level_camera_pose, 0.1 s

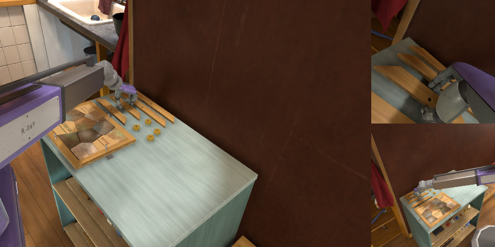R -200 703 1083, 0 100 0, 72 0 69, 38, tips 15 21 122, 23 74 123, 6 74 123, -8 32 78, -19 32 71. Base. Camera 719, 6 58 81, 100 -10 0
R450676521500600500572500569038t500500500i500500500m500500500r500500500l500500500 B500500500

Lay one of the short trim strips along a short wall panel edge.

R450676521500600500572500570036t500503500i500499500m500498500r500499499
